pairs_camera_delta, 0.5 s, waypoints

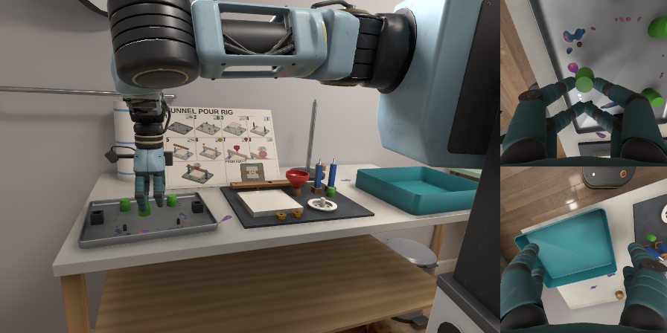R 569 -142 839, -6 96 26, -100 -5 -4, 112, tips 19 -66 131, 19 66 131, -19 66 131, -19 -66 131. L -229 85 664, -5 96 26, -20 -27 94, 18, tips 18 18 129, 19 -16 130, -19 -4 126, -19 6 126. Base. Camera 338, 6 -96 -26

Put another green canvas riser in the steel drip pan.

R: position x=+0 y=+0 z=+0 | L: position x=-29 y=+2 z=-10 rotation rx=+0.0 ry=-4.9 rz=-0.7 grip=-15 thumb thumb_x=+1 thumb_y=-28 thumb_z=-14 index index_x=+1 index_y=+42 index_z=-30 middle middle_x=+0 middle_y=+28 middle_z=-22 ring ring_x=+0 ring_y=-29 ring_z=-22 | base forward=+0 left=+0 turn_left=+0.0
